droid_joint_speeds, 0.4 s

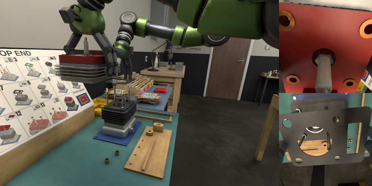R joints -9 14 88 40 -96 101, 545 -78 239, 1 0 -100, 8 -100 0, 122, tips 0 -70 146, 12 69 147, -12 69 147. L joints -12 2 115 -10 -78 -165, 519 151 304, -1 0 -100, 100 7 -1, 105, tips 0 59 145, 12 -63 147, -12 -63 147. Torso joints 844. Base. Camera 252 468 354, 35 -90 -27, -93 -37 4

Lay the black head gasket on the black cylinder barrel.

[-0.02, 0.01, -0.07, 0.00, 0.06, -0.02, 0.15, 0.000, 0.000, 0.000, 0.000, 0.000, 0.000, 0.000, 0.000, 0.000, 0.00, 0.00, 0.00, 0.00, 0.00, 0.00, 0.28, 0.000, 0.000, 0.000, 0.000, 0.000, 0.000, 0.000, 0.000, 0.000, 0.000, 0.000, 0.000, 0.000]
